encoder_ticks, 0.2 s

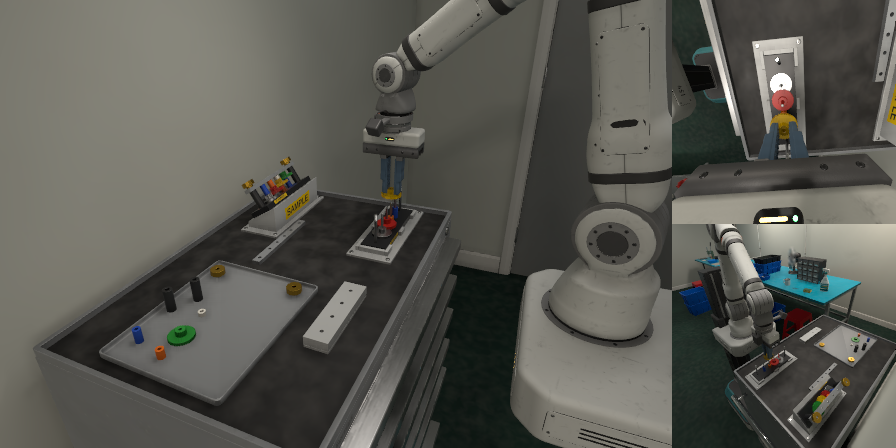R joints 15 7 121 0 52 -104, 449 -103 100, 0 0 -100, 100 -3 0, 13. Torso joints 517. Base. Camera 207 726 457, 36 -81 -46, -92 -40 -2
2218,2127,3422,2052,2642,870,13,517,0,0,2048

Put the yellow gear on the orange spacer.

2220,2135,3431,2048,2625,869,0,517,0,0,2048
